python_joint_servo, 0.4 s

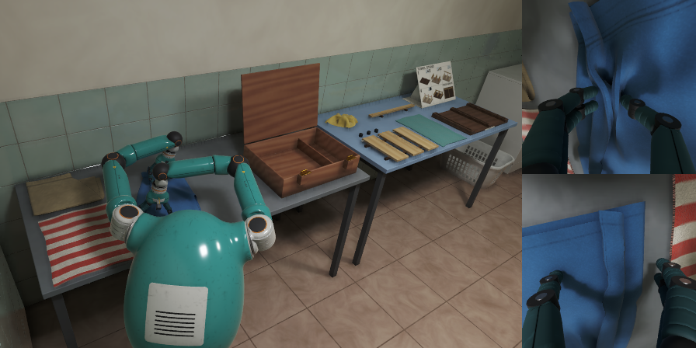R joints 139 16 -77 95 103 -76 -1, 321 206 37, -5 18 -98, -33 92 19, 126, tips 0 -76 146, 12 74 146, -12 74 147. L joints 123 59 -78 78 -92 111 -29, 593 259 38, -10 36 -93, 25 -90 -37, 31, tips 0 25 145, 12 -24 147, -12 -23 146. Torso joints 296. Base. Camera -950 -203 1153, 83 -1 -55, 4 -100 8
right.servo_j([2.418, 0.287, -1.350, 1.662, 1.797, -1.318, -0.022])
right.gripper.move(0.126)
right.move_thumb(0.000, -0.076, 0.146)
right.move_index(0.012, 0.074, 0.146)
right.move_middle(-0.012, 0.074, 0.147)
left.servo_j([2.139, 1.024, -1.367, 1.365, -1.611, 1.931, -0.515])
left.gripper.move(0.031)
left.move_thumb(0.000, 0.025, 0.145)
left.move_index(0.012, -0.024, 0.147)
left.move_middle(-0.012, -0.023, 0.146)
torso.move(0.296)
base.move(0.000, 0.000, 0.000)

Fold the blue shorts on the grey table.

right.servo_j([2.418, 0.286, -1.348, 1.665, 1.795, -1.314, -0.019])
right.move_thumb(0.000, -0.075, 0.145)
right.move_middle(-0.012, 0.074, 0.146)
left.servo_j([2.159, 1.019, -1.402, 1.362, -1.601, 1.925, -0.513])
left.gripper.move(0.073)
left.move_thumb(0.000, 0.047, 0.145)
left.move_index(0.012, -0.043, 0.147)
left.move_middle(-0.012, -0.043, 0.146)
